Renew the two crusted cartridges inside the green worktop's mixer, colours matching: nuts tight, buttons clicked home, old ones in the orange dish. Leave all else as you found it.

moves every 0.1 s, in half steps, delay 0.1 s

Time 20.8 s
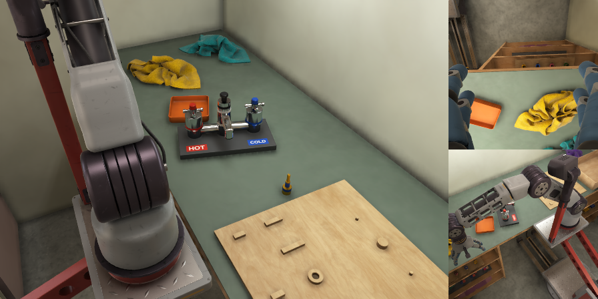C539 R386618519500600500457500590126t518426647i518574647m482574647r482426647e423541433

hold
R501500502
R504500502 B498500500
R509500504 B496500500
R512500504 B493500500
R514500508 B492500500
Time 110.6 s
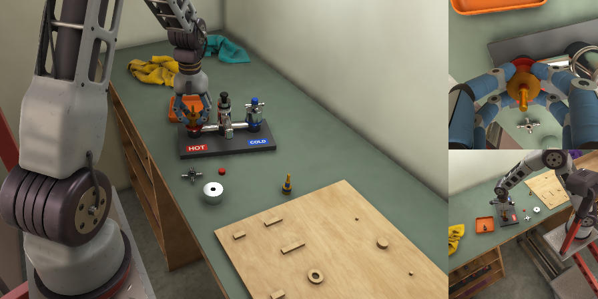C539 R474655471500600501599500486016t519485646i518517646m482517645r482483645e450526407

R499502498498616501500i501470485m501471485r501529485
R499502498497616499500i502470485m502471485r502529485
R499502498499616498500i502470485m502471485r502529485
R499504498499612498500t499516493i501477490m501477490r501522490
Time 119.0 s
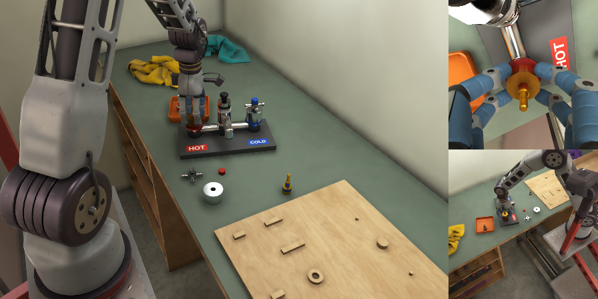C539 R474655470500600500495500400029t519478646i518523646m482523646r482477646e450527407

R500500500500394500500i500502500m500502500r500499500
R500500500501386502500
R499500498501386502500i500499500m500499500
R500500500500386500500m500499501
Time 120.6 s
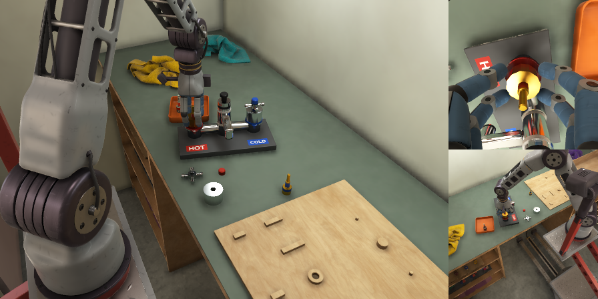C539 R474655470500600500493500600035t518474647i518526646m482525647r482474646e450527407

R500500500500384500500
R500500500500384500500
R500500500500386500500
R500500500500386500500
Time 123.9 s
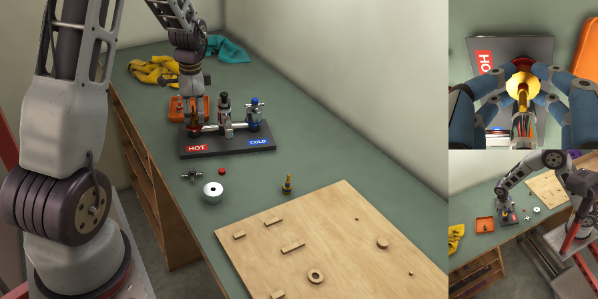C539 R474656470500600500494500600016t520485645i518517645m482517646r482483645e450527407

R500496500499616498500
R500498500500616500500
R502496499500614500500
R502496499500614500500
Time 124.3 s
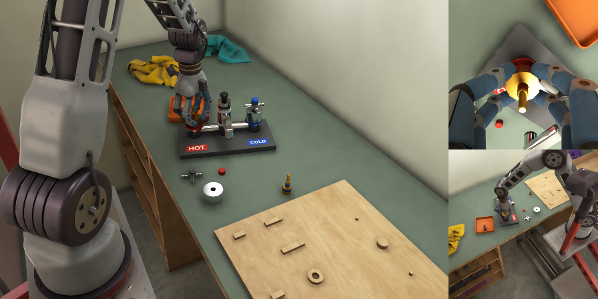C539 R474656470500600500570500571016t520485645i518517645m482517646r482483645e450527407

R500496500500616500500
R500496500500616500500
R500496500500616500500
R500496500499614498500t498520491i501472486m501470485r501530485
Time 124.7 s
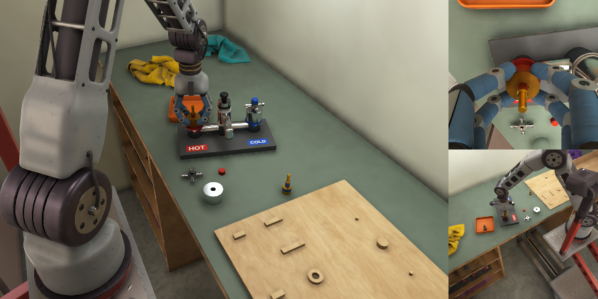C539 R474656470500600500600500496016t520485645i518517645m482517646r482483645e450527407

R500496500498614501500i501472486m501470485r501530485
R500496500500616500500i501472486m501470485r501530485
R500496500500616500500i501472486m501470485r501530485
R500496500499616498500i501472486m501470485r501530485
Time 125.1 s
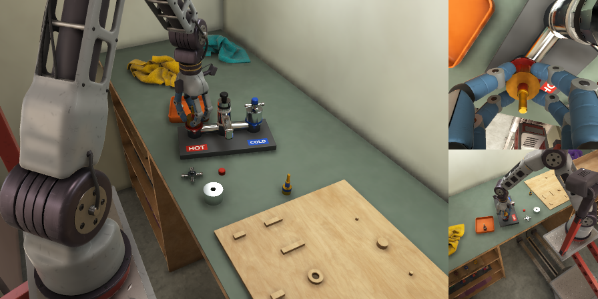C539 R474656470500600500564500423016t519484646i518517645m482517646r482483646e451527407

R500496500500612500500t499515493i501478490m501477489r501523489
R500496500500598500500t500505498i500492497m500492497r500508497
R500496500500578500500t500499500i500501500m500500501r500500501
R500498500499544498500m500501500r500499500
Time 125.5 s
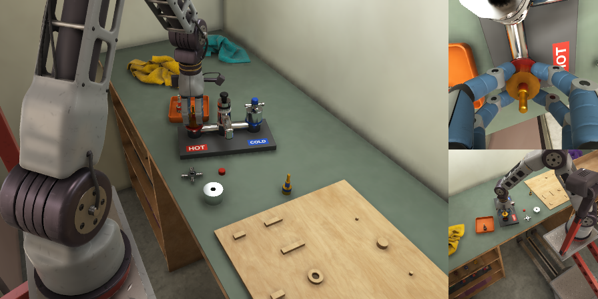C539 R474656470500600500488500401019t520483646i518518646m482518647r482481646e451527407

R500500500500516500500
Rt500500499i500500499m500500499r500500499
R500500500500496500500t500498499i500502499m500501499r500498499
R500500500500470500500t499493500i500506500m500505499r500494500
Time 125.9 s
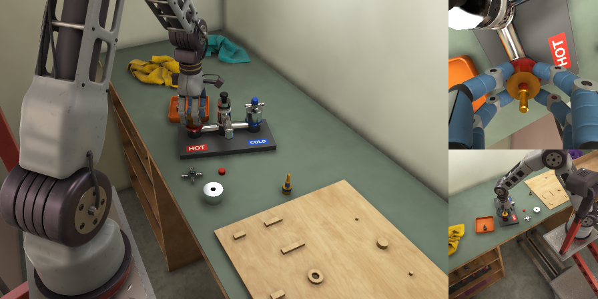C539 R474656470500600500482500402022t520481645i518520645m482520646r482480646e450527407

R500500500500442500500t499492501i500507501m500506500r500493501
R500500500500414500500t499495501m500506500r500495501
R500500500500396500500i500502501m500502501r500499501
R500500500500386500500
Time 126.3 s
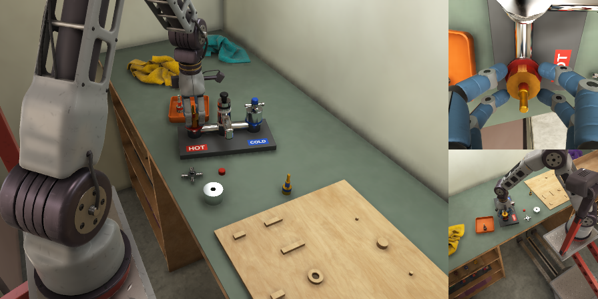C539 R474656471500600500538500408035t519474646i518526646m482526646r482474647e450527407

R500500500500384500500r500501500
R499500498501384502500
R499500498501386502500
R502500499500386500500
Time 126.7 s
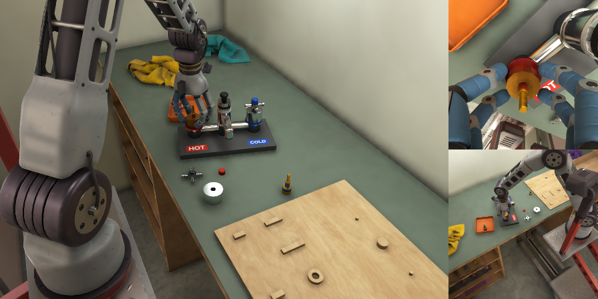C539 R474656470500600500594500466035t519474646i518526647m482526647r482475647e450527407

R500500500500384500500
R500500500500384500500
R500500500500386500500
R500500500498386501500
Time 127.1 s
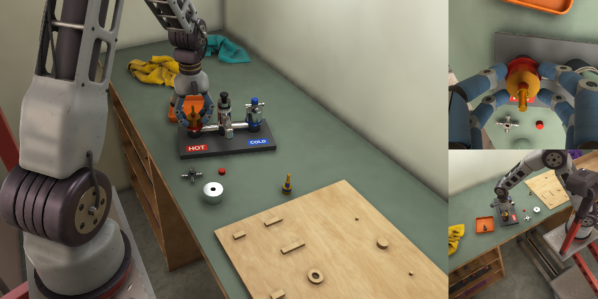C539 R474656470500600500593500538035t519474646i518526647m482526647r482475647e450527407

R500500500498386501500
R500500500501384502500
R500500500501384502500
R500500500500386500500
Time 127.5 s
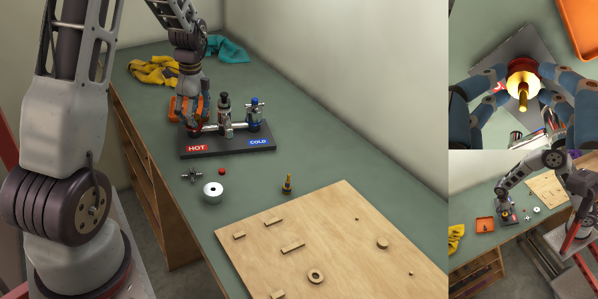C539 R474656470500600500534500594035t519474646i518526647m482526647r482475647e450527407

R500500500500386500500
R500500500501384502500
R500500500501384502500
R500500500500386500500
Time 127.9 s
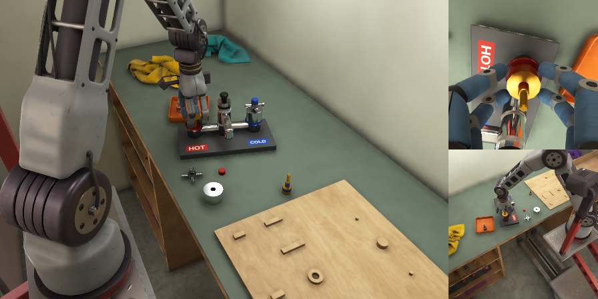C539 R474656470500600500453500588035t519474646i518526647m482526647r482475647e450527407

R500500500500386500500
R500500500500384500500
R500500500500384500500
R500500500500386500500
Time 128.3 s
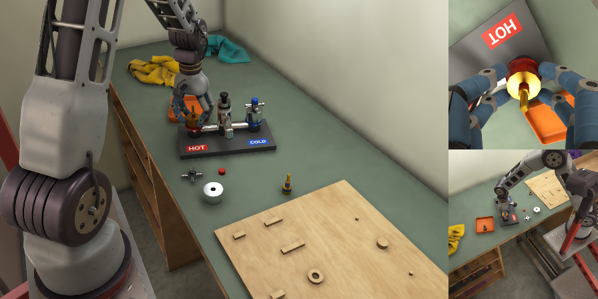C539 R474656470500600500403500525035t519474646i518526647m482526647r482475647e451527407

R500500500500386500500
R500500500500384500500
R500500500500388500500t500501500i500498500m500498500r500502500
R500500500500402500500t500505500i500495500m500494500r500505500
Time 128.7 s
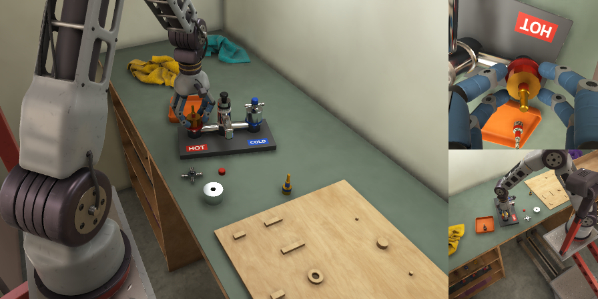C539 R474656470500600500416500445035t519474646i518526647m482526647r482475647e450527407

R500500500500422500500i500495500r500505500
R500500500500456500500t500505500i500495500m500494500r500505500
R500500500500484500500t500505500i500495500m500494500r500505500
Ri500495500m500500499r500506500
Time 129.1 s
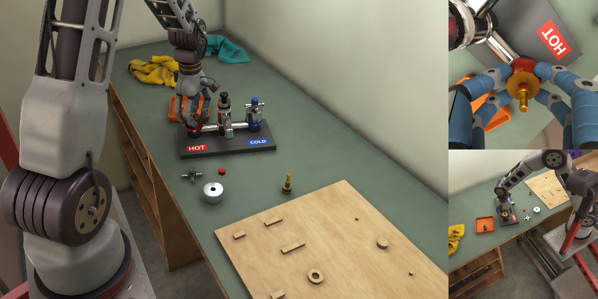C539 R474656470500600500450500414024t519480646i518520647m482520647r482479647e450527407

Rt500501500i500499500m500497499r500502499
Rt500508497i500487495m500485495r500514495
Rt500516493i500476489m500473489r500524489
R500500500500504500500t500519491i500472486m500470486r500529486
R500500500500528500500
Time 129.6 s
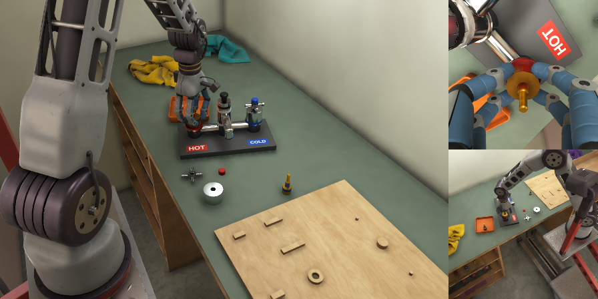C539 R474656470500600500450500414018t519483646i518517646m482517646r482482646e450527407

R500500500500558500500t499513494i500479491m500478490r500523490
R500498500500586500500t499513495
R502498499500604500500
R502498499500614500500
